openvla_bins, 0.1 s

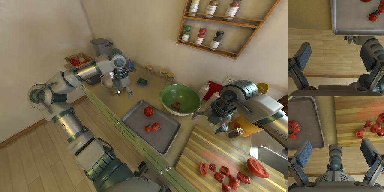R 285 138 453, 0 68 73, 75 48 -45, 96. L -116 -13 576, 0 68 73, 76 48 -45, 96. Base. Head 41 47. Camera 667, 0 -67 -74

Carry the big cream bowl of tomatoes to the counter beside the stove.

129 129 127 129 128 128 255 129 129 126 129 128 128 255 128 127 128 128 128
